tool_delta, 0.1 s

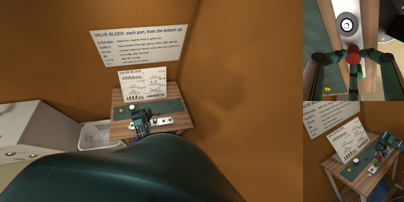R -41 758 303, 0 100 -1, -50 0 -87, 29, tips 0 -23 151, 20 11 151, -19 11 152. Base. Head 20 57. Camera 844, 0 84 54, 100 0 0

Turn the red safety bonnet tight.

R500500500500500561485t500505498i494497497m507496497
